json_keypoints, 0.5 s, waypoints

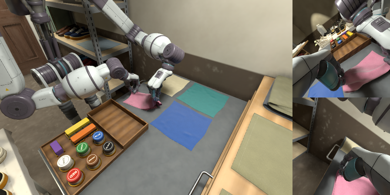R 339 183 39, 0 -1 -100, 21 98 -1, 0, tips 23 66 148, 30 81 153, 6 65 152. L 534 138 95, 2 -1 -100, 20 98 0, 0, tips 21 -41 152, 30 -59 154, 7 -55 152. Base. Camera 804 -412 606, -39 66 -64, 87 50 -2
{"right": {"points": [339.6, 184.0, 159.3, 337.4, 173.5, 39.4, 341.5, 193.1, 39.3], "thumb": [23.2, 66.0, 147.8], "index": [30.0, 81.0, 152.9], "middle": [5.9, 64.6, 151.5]}, "left": {"points": [532.0, 138.3, 215.3, 535.8, 147.3, 95.3, 531.8, 127.7, 95.4], "thumb": [21.1, -41.2, 152.4], "index": [30.2, -58.7, 153.6], "middle": [6.6, -54.7, 151.6]}, "base": [0.0, 0.0, 0.000]}

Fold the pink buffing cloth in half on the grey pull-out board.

{"right": {"points": [342.0, 185.3, 203.5, 336.2, 175.2, 83.7, 340.3, 194.8, 83.5], "thumb": [23.4, 71.4, 145.2], "index": [29.8, 74.8, 151.1], "middle": [6.0, 63.4, 150.9]}, "left": {"points": [529.8, 141.4, 244.1, 536.5, 149.2, 124.1, 532.5, 129.6, 124.3], "thumb": [23.3, -56.5, 147.8], "index": [29.4, -48.7, 149.7], "middle": [6.8, -54.7, 151.0]}, "base": [-0.1, 0.0, 0.000]}
